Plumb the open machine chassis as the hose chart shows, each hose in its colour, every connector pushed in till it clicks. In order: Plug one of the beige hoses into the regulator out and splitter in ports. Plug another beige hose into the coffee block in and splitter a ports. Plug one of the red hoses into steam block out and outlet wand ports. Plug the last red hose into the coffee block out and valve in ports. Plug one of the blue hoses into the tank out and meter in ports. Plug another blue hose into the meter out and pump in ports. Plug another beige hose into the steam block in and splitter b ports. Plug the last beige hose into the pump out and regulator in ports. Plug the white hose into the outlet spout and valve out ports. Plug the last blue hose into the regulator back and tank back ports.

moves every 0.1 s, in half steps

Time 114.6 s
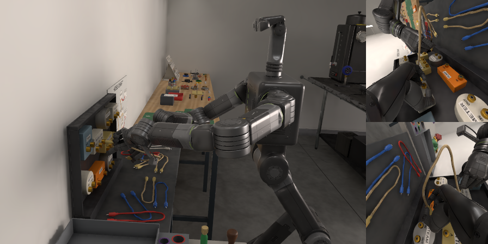C517 R452639565437578503490496401000t518536605i519553607m506545563r490542556l478542551e524616651 L438616531414550511481489402013t518473606i517433608m506456574r490460566l479461559e538573462

R457472501511482528500
R452476504507486520500
R452482504
R470490503499498504500
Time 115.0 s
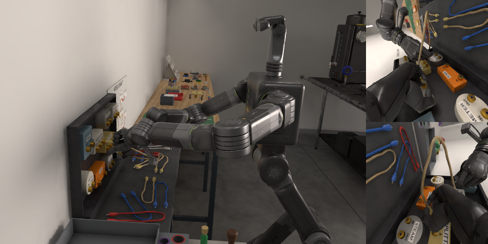C517 R442635565429570502498500400000t518536605i519553607m506545563r490542556l478542551e521611651 L439616531414550511481489402013t518473606i517433608m506456574r490460566l479461559e538573462

R492494501
hold
hold
hold
hold
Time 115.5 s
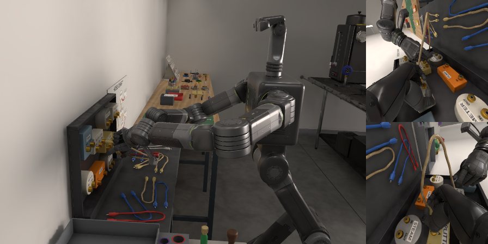C517 R442635565428569501498500400000t518536605i519553607m506545563r490542556l478542551e520611650 L439616531414550511481489402013t518473606i517433608m506456574r490460566l479461559e538573462

R502500501
hold
hold
hold
R494488501
